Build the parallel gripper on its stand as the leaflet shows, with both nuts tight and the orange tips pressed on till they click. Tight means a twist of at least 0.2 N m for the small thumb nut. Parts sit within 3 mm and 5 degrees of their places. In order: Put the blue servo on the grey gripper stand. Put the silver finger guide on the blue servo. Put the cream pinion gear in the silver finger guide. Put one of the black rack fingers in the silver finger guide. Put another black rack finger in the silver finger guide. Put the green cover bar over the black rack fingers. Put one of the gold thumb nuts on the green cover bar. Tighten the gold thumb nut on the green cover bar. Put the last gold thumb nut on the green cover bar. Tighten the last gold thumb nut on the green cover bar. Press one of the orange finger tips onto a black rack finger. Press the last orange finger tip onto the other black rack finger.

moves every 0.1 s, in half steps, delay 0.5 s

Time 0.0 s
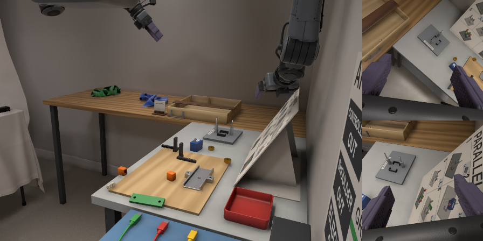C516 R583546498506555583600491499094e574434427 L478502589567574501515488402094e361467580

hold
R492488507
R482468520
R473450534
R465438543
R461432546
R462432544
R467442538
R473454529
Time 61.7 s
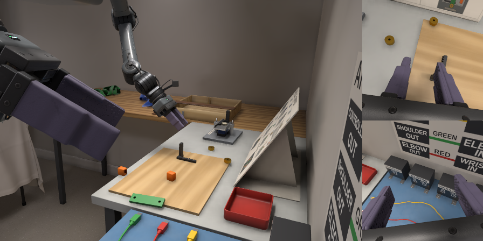C516 R485522317583555507515491401094e409412302 L503582504566570474462501407038e438483576

hold
L501502498
L507512499
L512526499
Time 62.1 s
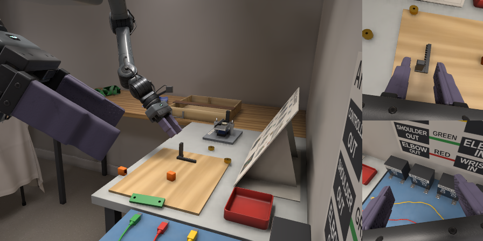C516 R485522317583555507515491401094e409412302 L500585499563571469455500411038e438485574

L513540495
L513548495
L511548494
L511542496
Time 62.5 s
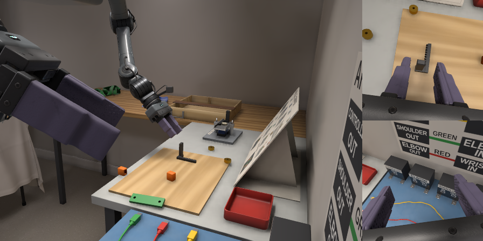C516 R485522317583555508515491401094e409412302 L500586499563571468455500411038e438486573

L508532497
L505522498
hold
L500502500
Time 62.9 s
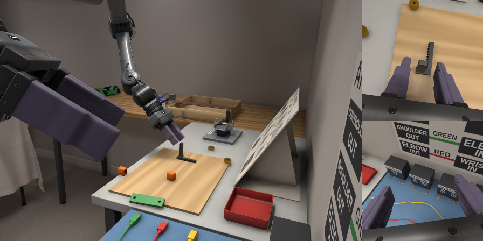C516 R485522317583555507515491401094e409412302 L503595498563571468455500411038e437493568

L500500500500500500462
hold
hold
hold
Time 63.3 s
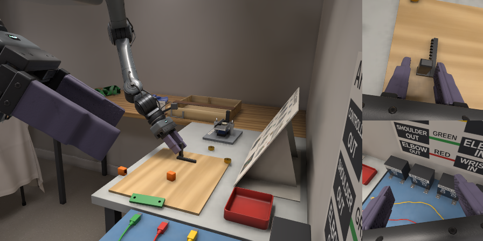C516 R485522317583555507515491401094e409412302 L504601497563571468455500411038e437497565

hold
hold
hold
hold
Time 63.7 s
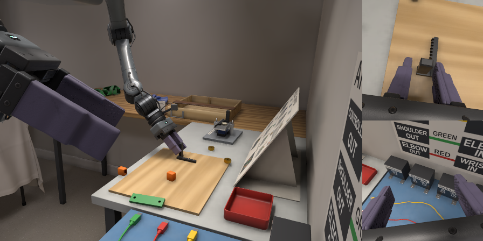C516 R485522317583555507515491401094e409412302 L504602497563571468455500411016e437497565

L500484500
L500466500500498500500
L502450505499490502500
L507440510497480503500
L521444525495472502500
L534458540493468501500
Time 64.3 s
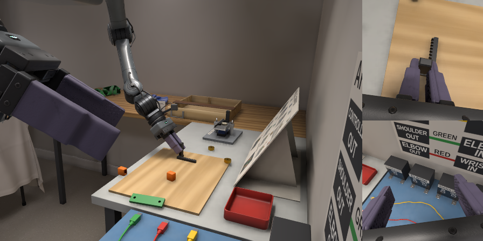C516 R485522317583555507515491401094e409412302 L504600497563571468455500411015e437496566

L541472545494466499500
L540480547494464499500
L536486545493464501500
L536490545495464502500
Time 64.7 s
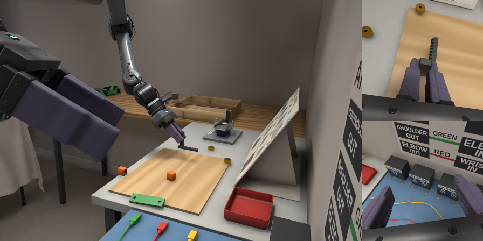C516 R485522317583555508515491401094e409412302 L506588500566571476468497405015e437490571

L537490544496464500500
L533492542494464499500
L532494541494466499500
L532494541495466497500
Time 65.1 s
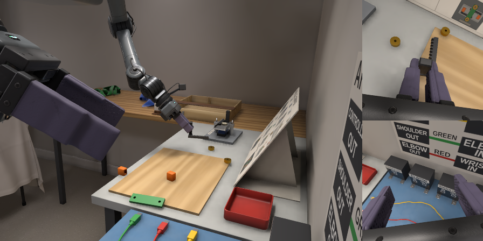C516 R485522317583555508515491401094e409412302 L516583512570571492497491400015e437489572

L532492541495464497500
L532494541495464497500e490526478
L532494541495464497500
L529496542495464497500
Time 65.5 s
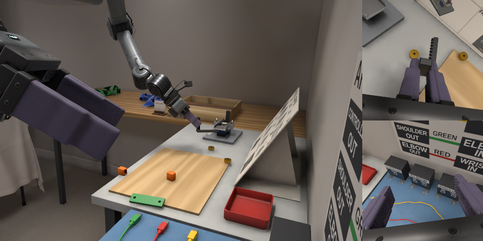C516 R485522317583555507515491401094e409412302 L524581521571570508524487404015e436491570

L531496543495464496500
L533494542495466496500
L534496545495466496500
L535496547495464496500
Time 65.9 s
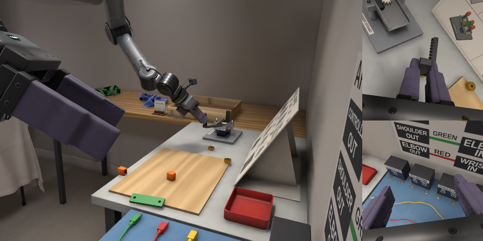C516 R485522317583555507515491401094e409412302 L530580530568570524549482415015e435497565

L536498550495464496500
L538500551496466494500
L538510551498468495500
L534520545497470497500
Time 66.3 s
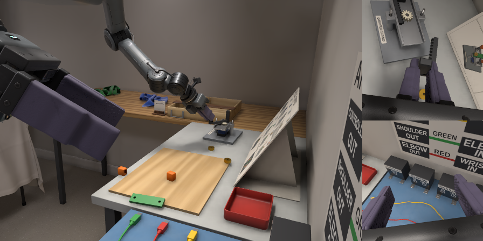C516 R485522317583555507515491401094e409412302 L537579539563569537567477429015e436502560

L520528527497478497500
L507530510499488497500
L497520501
L500506500
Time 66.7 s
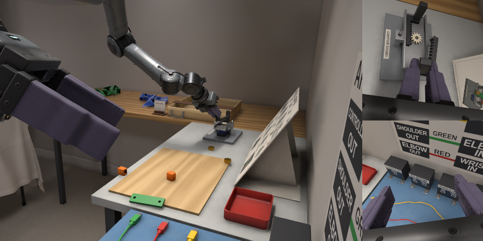C516 R485522317583555507515491401094e409412302 L546581551552568551583472452015e442508553

hold
hold
L498502499
L497506501502498501500
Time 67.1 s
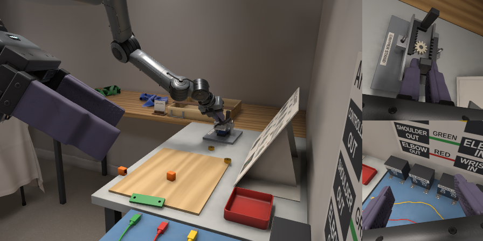C516 R485522317583555507515491401094e409412302 L548586554549568555586471459015e446512548

L499506502
L500506500
L500508500
L500508500
L500504500
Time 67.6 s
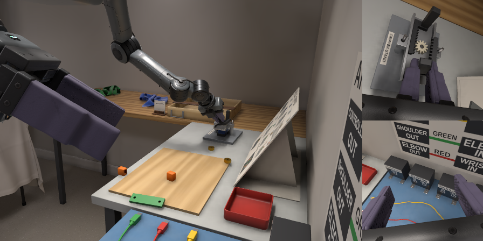C516 R485522317583555508515491401094e409412302 L548586554549568555586471459015e446512548

L497502501
L495502502501500503500
L497500501502500505500
L502498501508500517500
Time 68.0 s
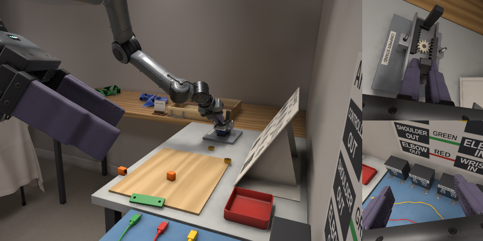C516 R485522317583555507515491401094e409412302 L548588554548567556587471460015e447512547

L505500498513500528500
L509498495515500534500
L506498496514500531500
L504498500509500519500
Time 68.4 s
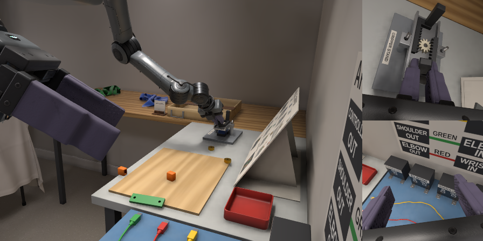C516 R485522317583555507515491401094e409412302 L547588554547568556587473459015e447512547

hold
hold
hold
L501502498
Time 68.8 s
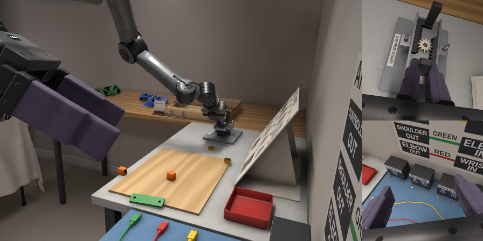C516 R485522317583555507515491401094e409412302 L548588553532570564590498458015e458512545

L501504498
L500506500
L500504500500500500515
L498502499500500500513
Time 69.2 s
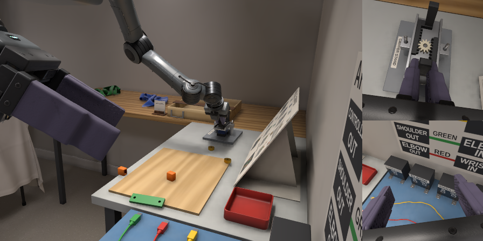C516 R485522317583555507515491401094e409412302 L549588553529571564591501457015e459512545

hold
hold
L500496500
L498478495
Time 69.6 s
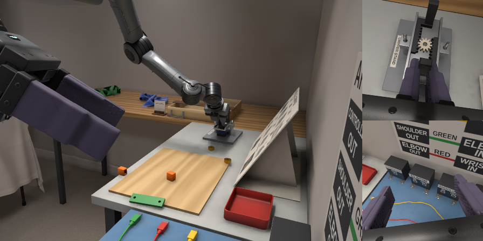C516 R485522317583555507515491401094e409412302 L549589553530571564591501457015e459512545

L495456487e501486521
L491434481500502500500e504476535
L486428469498506504506
L472452441495512506500
